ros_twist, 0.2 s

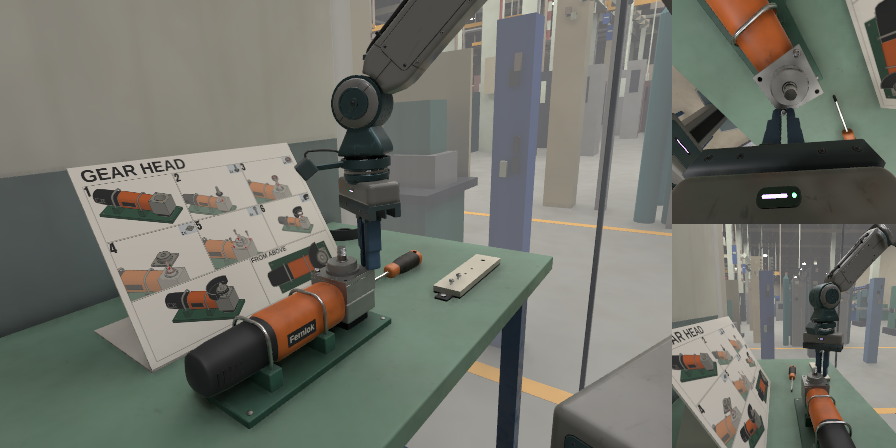R 469 205 104, -1 -1 -100, 99 -15 -1, 8. Base. Camera -12 522 313, 85 -46 -25, -49 -87 -6

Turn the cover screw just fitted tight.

twist: {linear: {x: -0.004, y: 0.000, z: 0.000}, angular: {x: 0.02, y: -0.03, z: -1.08}}
gripper: {position: 0.000}
cmd_vel: {linear: {x: 0.000, y: 0.000}, angular: {z: 0.00}}
